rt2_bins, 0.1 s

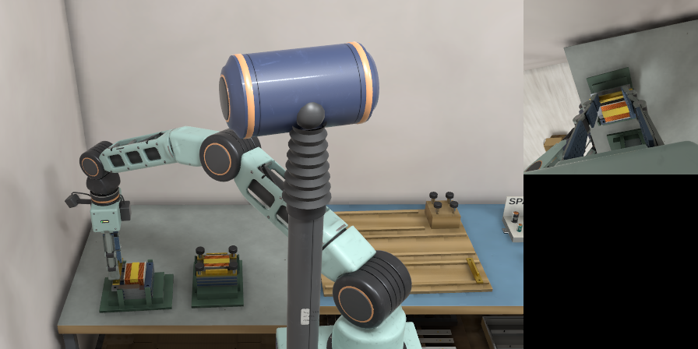R 423 522 98, 0 0 -100, 100 2 0, 51. Base. Camera -963 244 1170, 85 -4 -52, -6 -100 -1

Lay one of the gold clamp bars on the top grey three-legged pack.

0 128 128 125 128 128 128 178 128 128 128
